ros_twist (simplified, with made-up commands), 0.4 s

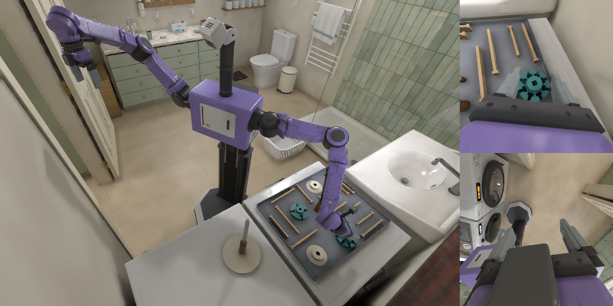R 430 -414 580, 0 0 -100, 0 -100 0, 94. L 221 745 98, -44 64 -63, 82 57 0, 62. Base. Camera 906 457 1022, -64 -31 -70, -47 88 4

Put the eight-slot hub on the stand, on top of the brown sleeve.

right_twist: {linear: {x: 0.000, y: 0.000, z: 0.000}, angular: {x: 0.00, y: 0.00, z: 0.00}}
right_gripper: {position: 0.094}
left_twist: {linear: {x: -0.001, y: 0.003, z: 0.000}, angular: {x: 0.00, y: 0.00, z: 0.00}}
left_gripper: {position: 0.062}
cmd_vel: {linear: {x: 0.000, y: 0.000}, angular: {z: 0.000}}
